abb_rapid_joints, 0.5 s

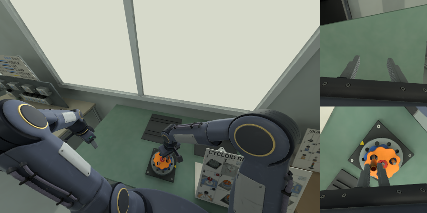R joints -42 42 1 109 -22 45 15, 343 48 133, 0 0 -100, -71 71 0, 15. L joints 23 7 -27 107 -13 51 -58, 278 500 181, 0 0 -100, 26 97 0, 60. Torso joints 589. Base. Camera 54 23 762, 73 19 -65, 25 -97 0
T_ROB_R: MoveAbsJ [-41.5,42.3,0.9,108.6,-22.1,44.7,15.2], vmax, fine, tool0;
T_ROB_R: g_MoveTo 14.7;
T_ROB_L: MoveAbsJ [23.1,7.0,-27.0,107.5,-12.5,51.4,-57.9], vmax, fine, tool0;
T_ROB_L: g_MoveTo 59.5;
Set_torso [588.9];
Set_base [0.0,0.0,0.0];

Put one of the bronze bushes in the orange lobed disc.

T_ROB_R: MoveAbsJ [-41.2,46.0,-0.2,109.5,-23.6,40.1,15.8], vmax, fine, tool0;
T_ROB_R: g_MoveTo 0.0;
Set_base [0.1,0.1,0.0];
